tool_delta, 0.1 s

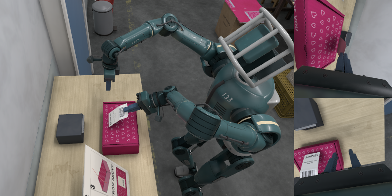R -120 839 776, -9 100 -1, -11 0 99, 36. L -25 846 637, -88 48 -7, -47 -88 -6, 0. Base. Camera 1014, 6 76 64, 100 -7 0

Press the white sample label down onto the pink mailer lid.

R492486499500500501500 L500498499500500500500 B500500500
